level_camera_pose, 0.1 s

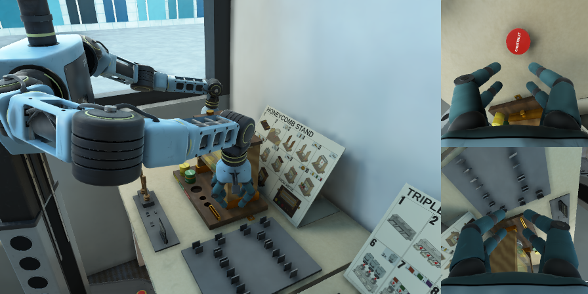R 29 497 636, 0 98 18, -100 0 -4, 27, tips 18 -22 131, 19 22 131, -19 22 131, -19 -22 132. L -63 628 1289, -16 99 -1, 99 15 -6, 43, tips 19 30 131, 19 -29 131, -19 -30 131, -19 29 131. Base. Camera 717, 0 48 88, 100 0 0
R507624409500598518400500496027t500500500i500500500m500500500r500500500 L484657572484599499599515494043t500500500i500500500m500500500r500500500 B500500500

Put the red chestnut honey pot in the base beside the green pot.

L485657573485599501599515494043t500499500m500501501
